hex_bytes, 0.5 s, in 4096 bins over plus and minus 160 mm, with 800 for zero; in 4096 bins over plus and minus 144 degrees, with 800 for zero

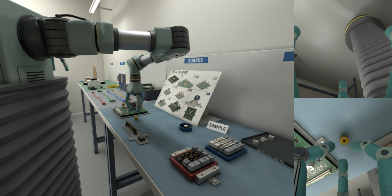R -62 233 760, 0 100 0, -62 0 -78, 32, tips 0 -24 147, 21 12 146, -21 12 146. L -554 17 861, 0 100 0, 100 0 -1, 142, tips 0 82 147, 71 -41 147, -71 -41 147. Base. Camera 300, 0 22 97, 100 1 0

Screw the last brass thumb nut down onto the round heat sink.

8127FD9E880580481CC5B800800800800800800800800800800800800800800800000800800800800800800800800800800800800
